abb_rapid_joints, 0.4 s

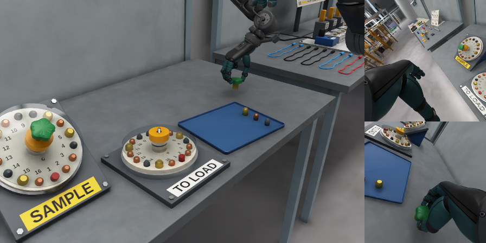R joints -44 59 -58 127 -52 -79 124, 47 -260 74, 0 0 -100, 87 -49 0, 35, tips 15 20 124, 24 71 125, 5 71 125, -10 41 59. L joints 27 -7 -20 122 -11 -115 15, 499 94 436, 0 0 -100, -100 0 0, 96, tips 15 12 123, 21 -106 124, 4 -106 125, -13 -107 122. Torso joints 561. Base. Camera 1038 378 507, -65 -60 -47, -68 73 1
T_ROB_R: MoveAbsJ [-44.4,58.6,-57.7,127.0,-52.4,-79.0,123.9], vmax, fine, tool0;
T_ROB_R: g_MoveTo 35.3;
T_ROB_R: Set_thumb [14.7,20.4,124.3];
T_ROB_R: Set_index [23.8,70.7,125.2];
T_ROB_R: Set_middle [5.1,70.5,125.2];
T_ROB_R: Set_ring [-9.8,40.6,59.1];
T_ROB_L: MoveAbsJ [27.2,-7.0,-20.4,122.2,-11.0,-115.0,14.6], vmax, fine, tool0;
T_ROB_L: g_MoveTo 96.0;
T_ROB_L: Set_thumb [15.1,12.0,123.1];
T_ROB_L: Set_index [21.1,-105.7,124.2];
T_ROB_L: Set_middle [4.0,-106.2,125.3];
T_ROB_L: Set_ring [-12.5,-106.9,121.5];
Set_torso [560.7];
Set_base [0.0,0.0,0.0];

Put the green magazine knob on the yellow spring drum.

T_ROB_R: MoveAbsJ [-33.4,64.0,-56.3,132.3,-43.0,-68.9,105.9], vmax, fine, tool0;
T_ROB_R: g_MoveTo 20.3;
T_ROB_R: Set_thumb [17.8,49.4,116.2];
T_ROB_R: Set_index [21.8,55.2,121.3];
T_ROB_R: Set_middle [5.2,57.3,120.9];
T_ROB_R: Set_ring [-9.9,41.6,57.1];
